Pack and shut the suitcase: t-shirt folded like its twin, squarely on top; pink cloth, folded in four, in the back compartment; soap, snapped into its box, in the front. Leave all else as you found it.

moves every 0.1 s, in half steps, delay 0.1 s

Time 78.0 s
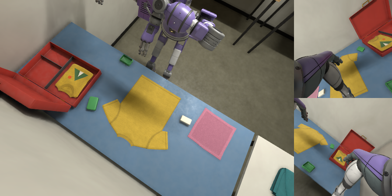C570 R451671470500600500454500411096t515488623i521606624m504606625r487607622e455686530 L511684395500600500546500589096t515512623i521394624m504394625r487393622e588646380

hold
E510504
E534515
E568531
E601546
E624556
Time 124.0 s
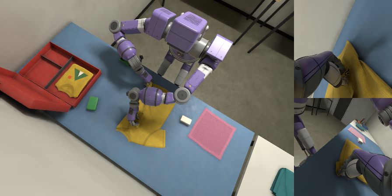C570 R519771378500600500583500444000t513548623i522548625m505551626r487547622e463720455 L500769301542587473554500584016t515469624i521439625m504439626r487441622e567710327

Lt500496500i500505500m500506500r500506500
Lt500496500i500506500m500506500r500506499
Lt500496500i500506500m500506500r500506499
Lt500496500i500506499m500506499r500505500
Lt500495500i500507498m500506499
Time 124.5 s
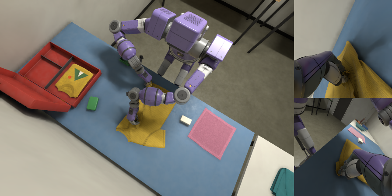C570 R519771378500600500583500444000t513548623i522548625m505551626r487547622e463720455 L500769301542587473554500584003t515464624i521446626m504448626r487450621e567710327

Lt500494500
Lt500493500
Lt501488496i499506498m500503498
Lt503473489i498515494m501508496
Lt505461479i497523489m502512493
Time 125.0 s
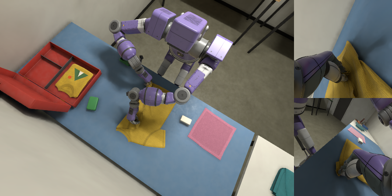C570 R519771378500600500583500444000t513548623i522548625m505551626r487547622e463720455 L500769301542587473554500584000t515463626i522448626m504452626r487453622e567710327

Lt505459477i496525487m502513493
hold
hold
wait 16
R501502502 L498494501501500502500
R499500503 L498486501502500503500
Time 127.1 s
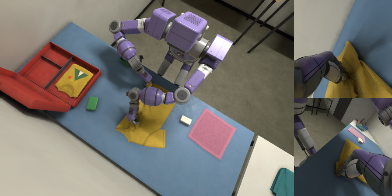C570 R519771378500600500583500444000t513548623i522548625m505551626r487547622e463720455 L500769301542587473554500584000t515460624i522449626m503453625r487453622e567710327

R499496503502500499500 L496476500503500505500
R499494503 L492472503504498507500
R499490503503498501500m500487493 L489466505505498508500
R498488504503498501500 L486462504507498512500
R497488502503498498500 L484458505507500512500
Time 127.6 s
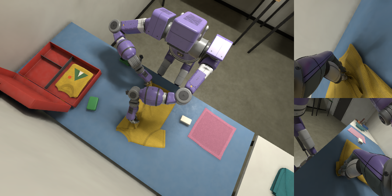C570 R519770379501600501583500444000t513549623i522548625m504551626r487547622e463719455 L499763302538590476553500585000t515460624i522449626m503453625r487453622e568707325

R495488503t508532481 L481460507508500514500
R493488504503498498500 L478464509508500514500
R494488506503498498500 L476466510508502514500e498480497
R493490507505500497500 L472466512510502515500
R491488508505500497500t503492502i499503501m502501500r500504500 L468464513512504516500
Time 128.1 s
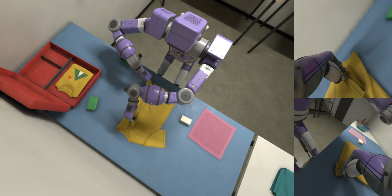C570 R518767380502600504584500446000t512551622i522547625m502550625r487547622e462717455 L493753304527595483553500585000t515460624i522449626m503452625r487453622e569703324

R491488508505498497500 L465470515512504516500
R490490506503498498500 L463472516510506515500
R488492507503498498500t503503499i500496499m501498499 L461476517511506517500
R487492510503500498500t503505497 L461480517511506517500
R487496510503500498500t502500499i501498499m500499499 L461490517512506516500e492490505
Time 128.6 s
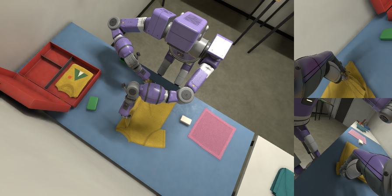C570 R516764382504600507584500446000t512548623i521550626m503551626r487550622e462714456 L484745308513599491557500582000t515460624i522449626m503452625r487453622e567701325

R487498510503500498500t501496500i500501500m500500499 L462496519510506515500e493486504
R487500510503500498500t501497500i500501500 L461498517510506515500e487482506
R487500510503500498500t501498500 L461502520510506515500e490486506
R487500510i501500500 L464504518508506514500e491498508
R487500510502500499500m500500501 L465506519508506514500e489506509
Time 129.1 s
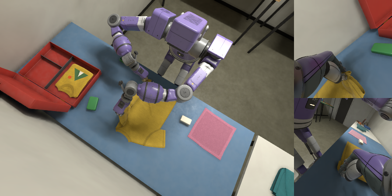C570 R513763385506599510584500446000t513547621i522550625m503551625r487550622e462711459 L473744313499600500561500579000t515460624i522449626m503452625r487453622e565698326

R489500509502500499500t500498501i501501501 L467510518508504514500
R491502508 L471510514505504511500
R493500507502500499500t500498500 L479508508504502510500
R494500506m499501500 L486506508503502505500
L493504504
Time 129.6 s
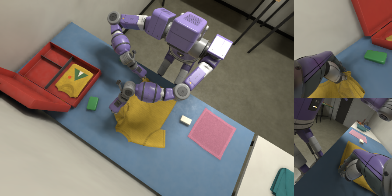C570 R510763387507599511584500446000t513547621i524550626m503551626r487550622e462709462 L465746317489599506564502577000t515460624i522449626m503452626r487453622e562700329

L497502502501500502500
hold
hold
Rm501499500
hold
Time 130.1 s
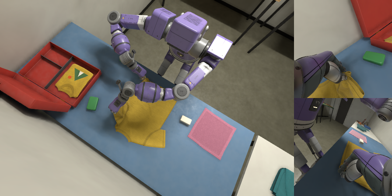C570 R510763388507599512584500446000t513545621i524551626m503551626r487550622e462708462 L464747318488599507564502577000t515460624i522449626m503452626r487453622e562701329

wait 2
Ri499499500
Rt500500501i500499500r500501500
R502500496t500494502i501505501m500505500r500506501
R505500492498500501500t500482502i501516502m499512501r500511500
R508502486497500502500t500474502i501521502m499517501r500521500
R513502483493500504500i500520501m501517500
R513502483493500504500i499512499m501512499r500512500
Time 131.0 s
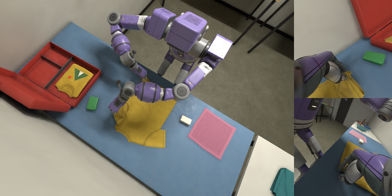C570 R510763386507599511584500446017t513530624i524563628m502562627r487562622e462710461 L464747318488599507564502577000t515460624i522449626m503452626r487453622e562701329

R511502484493500504500t501496500i498504498
R509502485493500504500t501499500i498500498
R509504487493500504500t501500500
R505506490493500504500i499500500
R503508493495500503500i499500500
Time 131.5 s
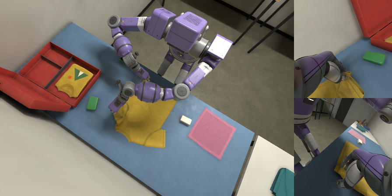C570 R513764382503600505584500446040t514519624i522574626m503574626r487574622e462713458 L464747318488599507564502577000t515460624i522449626m503452626r487453622e562701329

R501512494497500502500t501501501m501500500
R500516496497500502500
R500520496
R501520497498500501500
R502518499498500501500
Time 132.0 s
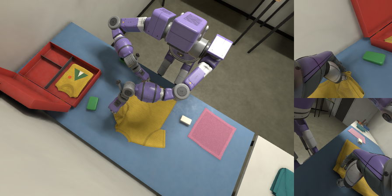C570 R513768380501600501584500446039t514520625i521574626m504574626r487574622e462715458 L464747318488599507564502577000t515460624i522449626m503452626r487453622e562701329

R500512500
R500506500
hold
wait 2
R500502500
hold
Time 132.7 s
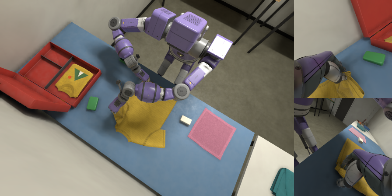C570 R514770380500600500584500446038t515520625i521574626m504574626r487574622e463716458 L464747318488599507564502577000t515460624i522449626m503452626r487453622e562701329

R500504500
R500506500
R500506500m500500499
hold
R498504501
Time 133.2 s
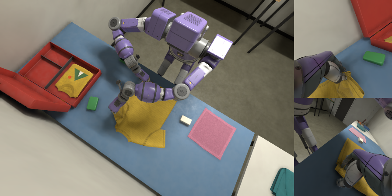C570 R514771380500600500584500446038t515520625i521573626m504573625r487574622e463716458 L464747318488599507564502577000t515460624i522449626m503452626r487453622e562701329

hold
R498504501501500502500
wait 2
Rt500504500i500497500m500498501r500496500
R500506500t500506500i500495500m500496501r500494500
R502504499t500506500i500495500
R503504498t500506500i500494500m500495500r500494500
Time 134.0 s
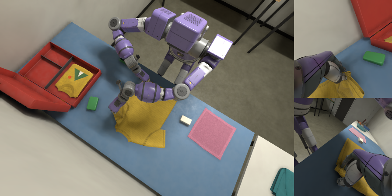C570 R514771380500600500584500447031t515524625i521571626m504571625r487569622e463717458 L464747318488599507564502577000t515460624i522449626m503452626r487453622e562701329

Rt500505500i500494500m500495500r500494500
R502506499t500505500i500494500m500495500r500494500
R502504499t500505500i500494500m500495500r500494500
R503504498t500505500i500494500m500495500r500494500
R503506498t500505499i500494499m500495500r500494500
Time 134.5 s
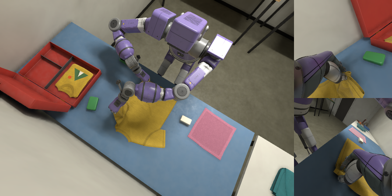C570 R515771379500600500584500447016t515532625i521563626m504564625r487561622e463718457 L464747318488599507564502577000t515460624i522449626m503452626r487453622e562701329

R503506498t500505499i500493499m500495500r500494499
R502504499t500505500i500494500m500496501r500494499
R502504499m500496500r500494500
R502506499t500505500i500495500m500495500r500495500
R502506499t500507499i500493499m500494499r500495500
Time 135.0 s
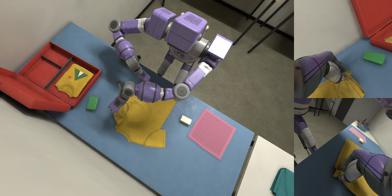C570 R516771378500600500584500447006t515536625i521556626m504557625r487552622e463719455 L464747318488599507564502577000t515460624i522449626m503452626r487453622e562701329

Rt500508499i500493499m500495500r500496500
Rt500504499m500494500
Ri499498499m500494500
R498504501t500511497i499494498m500497499
Rt501521493i499490496m500496497
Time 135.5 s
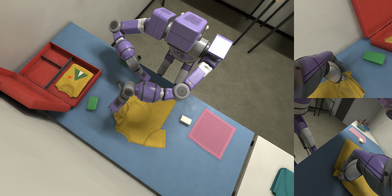C570 R516771378500600500585500447002t515535626i521553626m504552626r487547622e463719455 L464747318488599507564502577000t515460624i522449626m503452626r487453622e562701329

Rt502528489i498485494m501494496
Rt502529488i498484493
hold
Rm500493496
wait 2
R501498502502500499500
R501490502505500497500
R499480503507500496500
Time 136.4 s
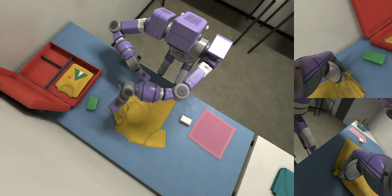C570 R516771378500600501584500446000t516538625i522552626m504554626r487547622e463719455 L464747318488599507564502577000t515460624i522449626m503452626r487453622e562701329

R500470500508500495500
R499466498510500494500t502526489
R499464498512500493500
R499464498512500493500
R501466497512500493500
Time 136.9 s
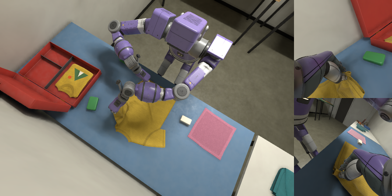C570 R516763379505600508585500447000t515540625i523553626m504553625r487547622e462718452 L464747318488599507564502577000t515460624i522449626m503452626r487453622e562701329

R501466497511500491500
R501466497511500491500
R501466497512500493500
R501466494513500494500
R501472494510500494500
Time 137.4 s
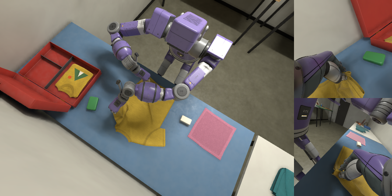C570 R516755378512598518585500447000t515540625i523553626m504553625r487547622e461718447 L464747318488599507564502577000t515460624i522449626m503452626r487453622e562701329

R501482497507500496500
R502490499
hold
R500500500
hold
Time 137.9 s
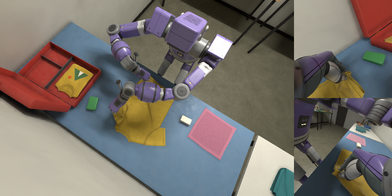C570 R517750378514596523585500447000t515540625i523553626m504553625r487547622e461718444 L464747318488599507564502577000t515460624i522449626m503452626r487453622e562701329

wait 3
R498500501502500503500
R498500501504500507500
R498500501507500512500
R498502504511500517500
R496502505513500520500
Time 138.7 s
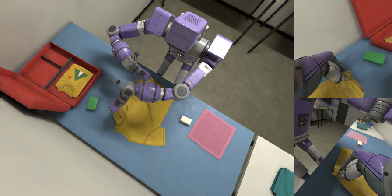C570 R516750378509596527584507447000t515540625i523553626m504553625r487547622e460718442 L464747318488599507564502577000t515460624i522449626m503452626r487453622e562701329

R496504505513500525500
R497504502514500527500
R498506501517500527500
R498508501516500525500
R500510500515500528500
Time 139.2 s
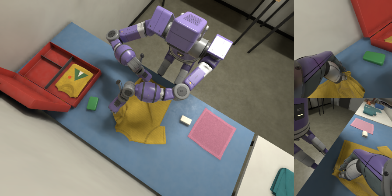C570 R515751380488591539580532449000t515541625i523553626m504553625r487547622e461718432 L464747318488599507564502577000t515460624i522449626m503452626r487453622e562701329

R501510502515498528500
R503510501514498527500e509496447
R504510500514498527500e508486445
R504512500512498528500e507480446
R506514499512496528500e509478443
